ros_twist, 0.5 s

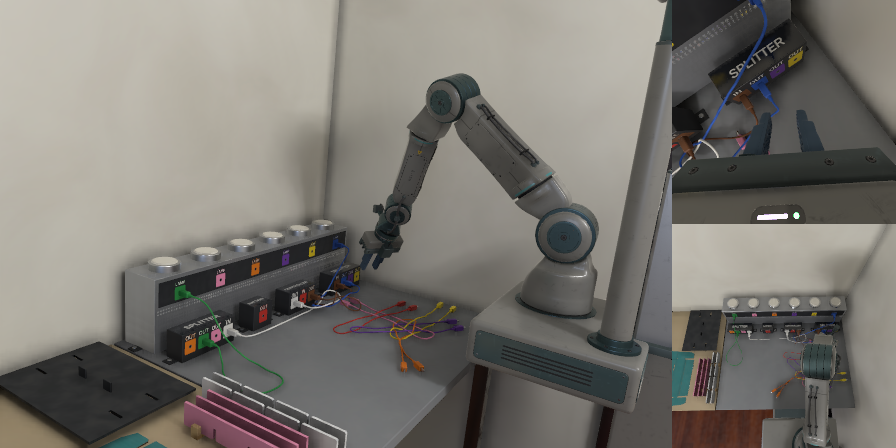R 604 -149 106, 45 -24 -86, -50 -87 -1, 30. Camera -154 1229 573, 53 -82 -22, -83 -55 8

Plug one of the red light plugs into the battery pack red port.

twist: {linear: {x: -0.090, y: -0.001, z: -0.002}, angular: {x: 0.02, y: 0.01, z: -1.18}}
gripper: {position: 0.030}
